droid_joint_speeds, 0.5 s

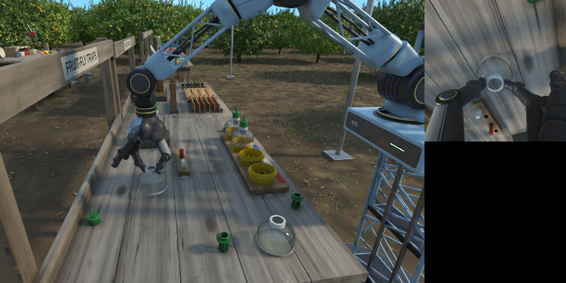R joints -2 54 -7 75 7 52 17, 874 -21 96, 0 0 -100, 92 -39 0, 32, tips 0 -30 175, 30 114 166, 0 26 178, -30 114 165. Torso joints 544. Base. Camera 757 779 518, -10 -92 -39, -100 10 1

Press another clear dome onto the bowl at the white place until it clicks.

[0.08, -0.39, -0.01, 0.60, -0.01, -0.21, -0.12, 0.89, 0.000, 0.000, 0.000, 0.000, -0.024, 0.013, 0.000, 0.000, 0.000, 0.000, -0.024, 0.015, 0.000, 0.000, 0.000, 0.000]
